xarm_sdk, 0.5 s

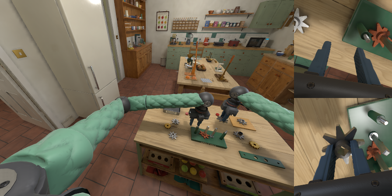R 793 -344 960, -1 0 -100, -100 -2 1, 25. L 685 -149 947, -1 0 -100, 19 -98 -1, 40. Base. Camera 149 22 1499, 77 25 -58, 31 -95 -1
right.set_servo_cartesian([793.1, -344.0, 960.3, 179.6, 0.0, -88.7])
right.set_gripper_position(196)
left.set_servo_cartesian([684.8, -148.9, 947.1, -179.7, 0.3, 11.2])
left.set_gripper_position(308)
base.move(0.0, 0.0, 0.0)

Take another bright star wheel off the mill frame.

right.set_servo_cartesian([875.2, -392.1, 895.5, 180.0, -0.2, -88.7])
right.set_gripper_position(3)
left.set_servo_cartesian([709.8, -237.9, 952.9, -179.9, 0.1, 11.2])
